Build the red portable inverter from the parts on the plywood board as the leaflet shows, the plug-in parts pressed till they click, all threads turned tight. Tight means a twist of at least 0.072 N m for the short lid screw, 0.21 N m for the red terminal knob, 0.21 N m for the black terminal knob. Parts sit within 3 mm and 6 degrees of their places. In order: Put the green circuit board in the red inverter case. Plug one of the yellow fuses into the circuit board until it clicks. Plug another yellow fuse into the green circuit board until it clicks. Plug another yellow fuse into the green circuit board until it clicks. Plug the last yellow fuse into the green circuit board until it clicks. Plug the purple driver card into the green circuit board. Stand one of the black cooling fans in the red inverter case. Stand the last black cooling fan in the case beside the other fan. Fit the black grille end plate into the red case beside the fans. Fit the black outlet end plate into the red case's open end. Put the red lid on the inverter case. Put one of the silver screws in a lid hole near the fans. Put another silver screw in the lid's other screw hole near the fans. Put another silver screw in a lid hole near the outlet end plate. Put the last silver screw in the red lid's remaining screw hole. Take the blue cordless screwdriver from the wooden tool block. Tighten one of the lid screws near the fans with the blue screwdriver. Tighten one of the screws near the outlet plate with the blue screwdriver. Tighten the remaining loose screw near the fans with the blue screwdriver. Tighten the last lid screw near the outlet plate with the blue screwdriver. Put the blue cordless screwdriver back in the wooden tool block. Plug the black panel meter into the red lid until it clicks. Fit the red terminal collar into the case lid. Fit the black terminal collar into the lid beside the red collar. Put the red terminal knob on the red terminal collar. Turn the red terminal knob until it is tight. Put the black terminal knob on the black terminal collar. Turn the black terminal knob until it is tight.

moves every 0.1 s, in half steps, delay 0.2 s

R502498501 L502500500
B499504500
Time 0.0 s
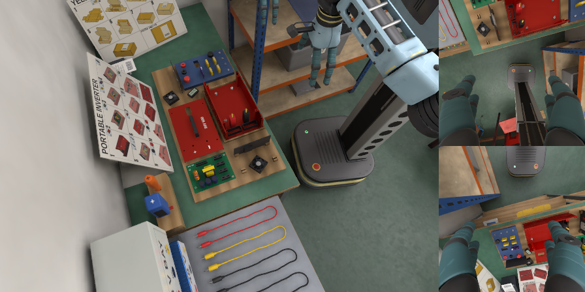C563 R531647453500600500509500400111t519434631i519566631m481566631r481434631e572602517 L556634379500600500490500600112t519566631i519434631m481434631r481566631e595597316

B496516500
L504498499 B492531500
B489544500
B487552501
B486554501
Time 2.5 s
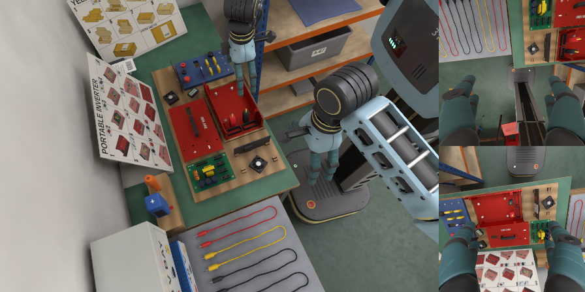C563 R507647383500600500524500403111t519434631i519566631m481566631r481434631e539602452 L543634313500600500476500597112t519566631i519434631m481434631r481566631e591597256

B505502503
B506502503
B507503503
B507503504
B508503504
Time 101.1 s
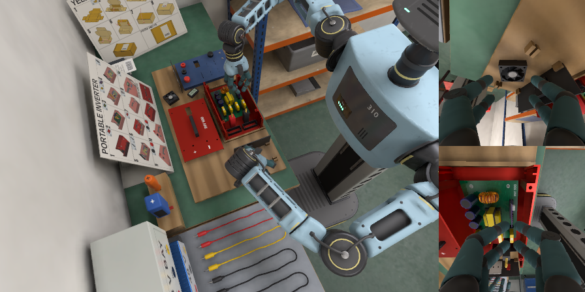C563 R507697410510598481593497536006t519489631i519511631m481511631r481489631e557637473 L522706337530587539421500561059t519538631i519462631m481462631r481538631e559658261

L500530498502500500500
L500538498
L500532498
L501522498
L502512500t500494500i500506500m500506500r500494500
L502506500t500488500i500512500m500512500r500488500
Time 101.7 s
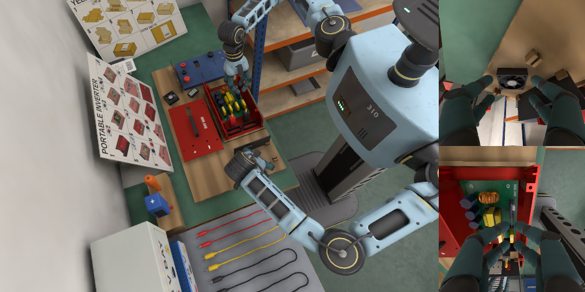C563 R507697410510598481593497536006t519489631i519511631m481511631r481489631e557637473 L521712337531586540421500561059t519538631i519462631m481462631r481538631e560661262

Lt500488500i500512500m500512500r500488500
Lt500496499i500506499m500506499r500494499
Lt500488497i500522495m500519495r500481495
Lt500477492i500537486m500532487r500468487
L504496499t500472490i500543481m500535483r500464483
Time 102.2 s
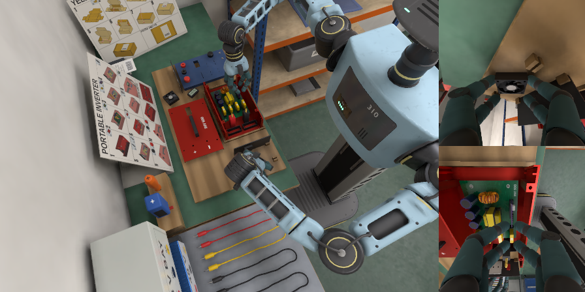C563 R507697410510598481593497536006t519489631i519511631m481511631r481489631e557637473 L521713337531586540421500561046t519530631i519468631m481473631r481527631e560661262

L504484499m500524487r500476487
L501466498t500472490m500513493r500487493
L493440496t500475493i500538486m500508497r500492497
L482424494497502505500t500478494i500534488m500505499r500495499
L473436492485508522500t500480495i500531490m500503500r500497500
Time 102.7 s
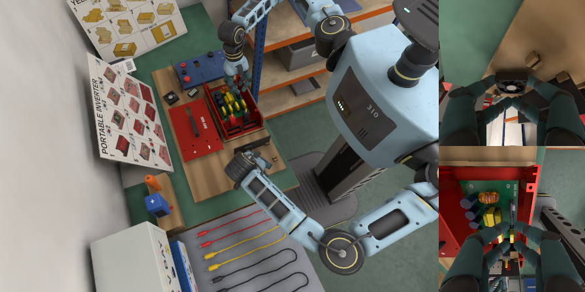C563 R507697410511598481593497536006t519489631i519511631m481511631r481489631e557637473 L521711337531586540421500561043t519529630i519469631m481495623r481505624e560661262

L467462492469514543500t500482496i500529491m500501500r500499500
L463486491457520558500t500484497i500526493m500499501r500501501
L456498490450522564500t500485497i500524494m500497501r500503501
L449504486449522566500t500487498i500522495m500496502r500505502
L445508485451522566500t500488498i500520496m500494502r500506502
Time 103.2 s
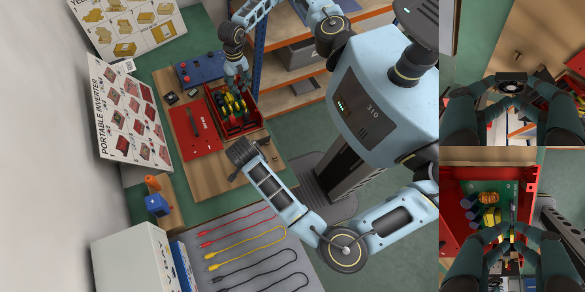C563 R507697410511598481593497536006t519489631i519511631m481511631r481489631e557637473 L515701335515596525425494566044t519529631i519469631m481493626r481507626e556651263

L442512484451524568500t500489498i500519496m500494502r500506502
L443514485451524568500i500518496r500505501
L443514485449524568500
L445514485449522568500t500487497i500522494m500502499r500498499
L444514483449522568500t500485496i500524493m500504498r500495498
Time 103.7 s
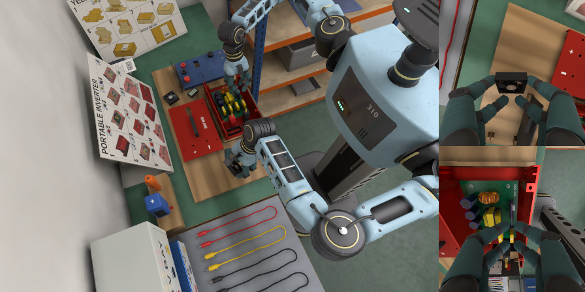C563 R507697410511598481593497536006t519489631i519511631m481511631r481489631e557637473 L500703331463592488445489583044t519529631i519468632m481486628r481514628e552641270

L446516483452522565500t500484496i500526493m500506498r500493498
L455518484460520555500i500525493
L467520490469516543500t500485496m500502499r500498499
L482520494482510525500t500486497i500523494m500499500r500501500
L493518496491504513500t500488497i500521495m500496501r500504501
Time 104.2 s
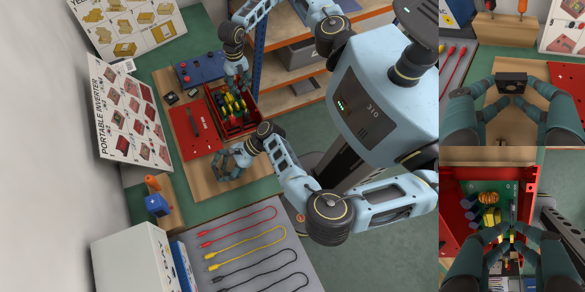C563 R507697410510598481593497536006t519489631i519511631m481511631r481489631e557637473 L487706328424558470462498592044t519529631i519469631m481491626r481509626e549641279

L500512498t500489498i500519496m500495502r500505502
L501508498
Lt500487497i500522494m500501500r500499500
Lt500485497i500524494m500503499r500497499
Lm500504499
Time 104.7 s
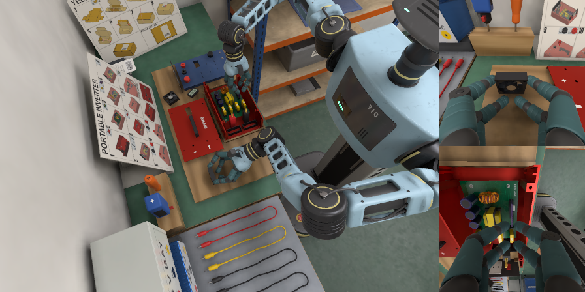C563 R507697410510598481593497536006t519489631i519511631m481511631r481489631e557637473 L485709327419550469465500594044t519529631i519469632m481487627r481513628e549643280

hold
Lt500486497i500523494m500501500r500501500
Lt500488497i500521495m500497501r500502501
Lt500489498i500519496m500495502r500504502
L502500500t500490498i500517496m500494502r500505502
L500504500r500504501
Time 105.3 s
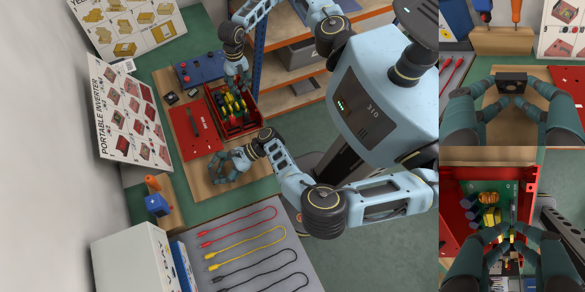C563 R507697410510598481593497536006t519489631i519511631m481511631r481489631e557637473 L485709327419550469465500594044t519529631i519469631m481489627r481512627e549643280

L499510502t500489498i500518496m500499500r500501500
L500512502t500487497i500521495m500503499r500498499
L500512500t500486497i500523494m500505498r500495498
L502508500
L502506500
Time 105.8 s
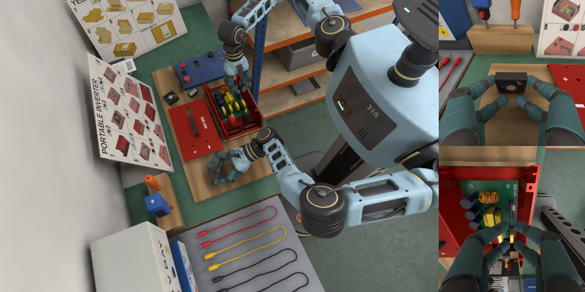C563 R507697410510598481593497536006t519489631i519511631m481511631r481489631e557637473 L485711328419550469465500594044t519529631i519468631m481486628r481514628e549644281

Lt500487497i500522494m500501500r500499500
Lt500490498i500516496m500499500r500501500
Lt500497499i500506499m500499500r500501500
Lt500501500i500499500r500502500
Lt500503500i500497500m500497500r500503500
Lt500505500i500495500m500495501r500505501
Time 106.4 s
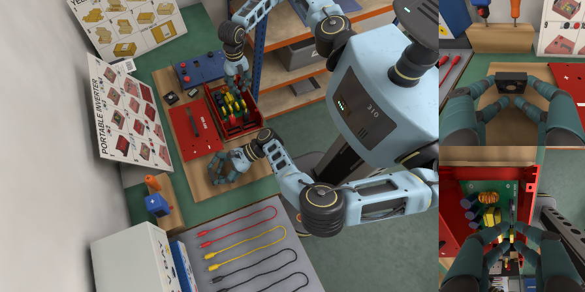C563 R507697410510598481593497536006t519489631i519511631m481511631r481489631e557637473 L485712328419550469465500594045t519530631i519468631m481489627r481511627e549645282

L503500497t500512500i500488500m500478503r500521503
Lt500509500i500491500m500478504r500522504
Lt500503500i500498500m500480503r500519503
Li500503499r500511501
Lm500494501
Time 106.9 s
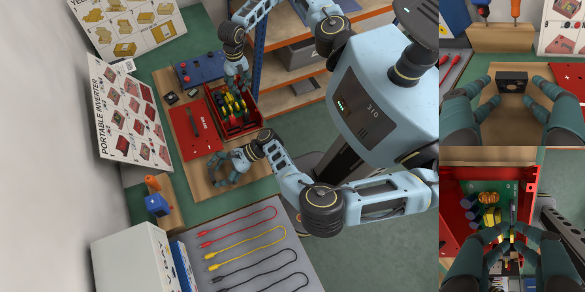C563 R507697410511598481593497536006t519489631i519511631m481511631r481489631e557637473 L485712327419550469465500594066t519540631i519458632m481471630r481529630e549645282

R502496500t500494500i500506500m500507500r500494500 L502496500m500497500r500503500
R501480496t500490500i500509500m500510500r500490500 L502484500i500501500m500498500r500502500
R499464486r500491500 L502468500
R490456451504500501500t500495500 L502458500
R480462410507500502500 L502452500
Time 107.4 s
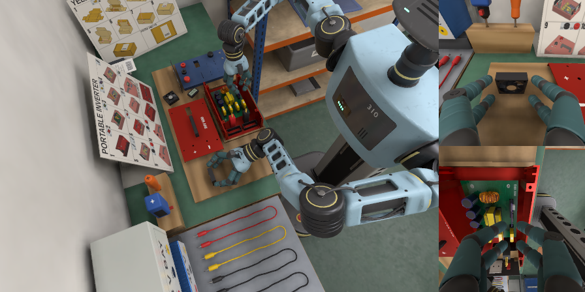C563 R507696410510598481593497536018t519482631i519517631m481517631r481483631e557637473 L485711328419550469465500594060t519538631i519462631m481463631r481537631e549645281

R467476376509500504500 L501450498
R463488359507500504500e361534415 L500446490501500496500
R461494353508500506500 L498434468506498484500
R463498351508500506500 L496422443511498468500
R465498350508500508500 L493420407520498448500
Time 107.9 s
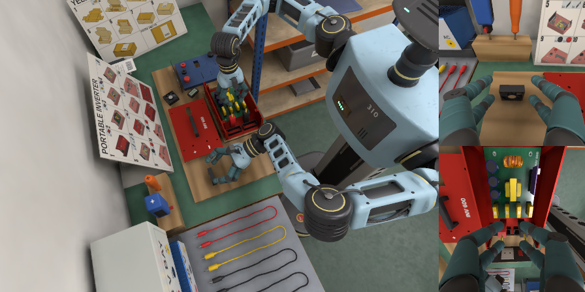C563 R499690386509599487593497536024t519480631i519520631m481520631r481479631e532643460 L484699326421553470465501594060t519538631i519462631m481462631r481537631e550637277

R465498350508500508500 L491428381526500432500
R463498351508500508500 L486436363530500422500
R461500351508500508500 L485440359533500419500
R461500353508502508500 L483442358533500419500
R462502355508502508500 L484444364534500421500
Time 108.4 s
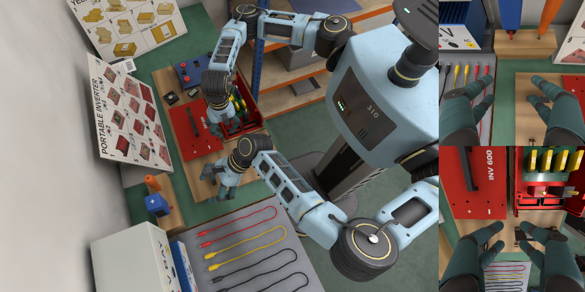C563 R492690358505600493593498536024t519480631i519520631m481520631r481479631e514646436 L483687305450584479464502593060t519538631i519462631m481462631r481537631e558628260

R464514363508500508500 L488454386529500435500
R467528378506500507500 L494466417523500451500
R479540417504500507500 L499480455512500472500
R489544455 L501490481503500487500
R497538486 L503496497
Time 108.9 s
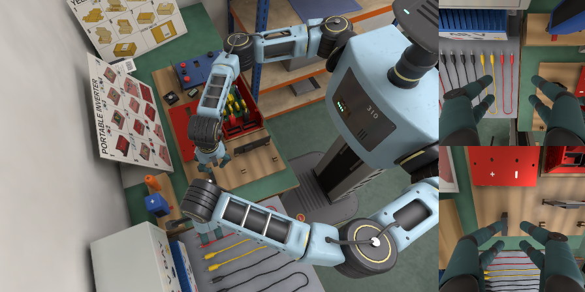C563 R483693326502600501593498536024t519479631i519520631m481520631r481479631e508645398 L480677280498600501465499594060t519538631i519462631m481462631r481537631e556628263

R500528498
R500516502
R500508502498500500500
hold
hold
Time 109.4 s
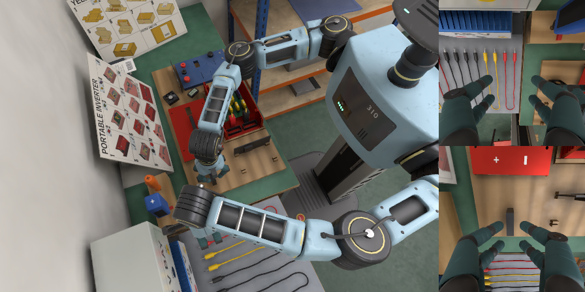C563 R482699324500600501593500536024t519479631i519520631m481520631r481479631e509647396 L480677279500600500465500594060t519538631i519462631m481462631r481537631e556628264

hold
hold
hold
R501500504 L505498503
hold
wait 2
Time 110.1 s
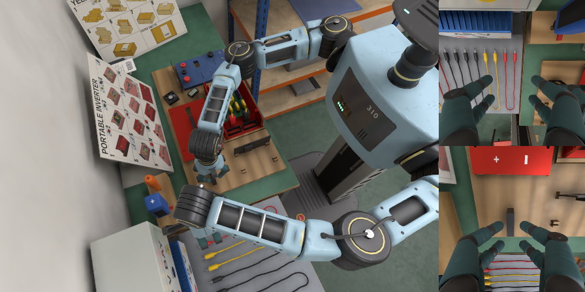C563 R482699325500600500593500536024t519479631i519520631m481520631r481479631e509648397 L481677279500600500465500594060t519538631i519462631m481462631r481537631e556628264

hold
R499516502
R497530503
R497538505
R499532504
R501522504
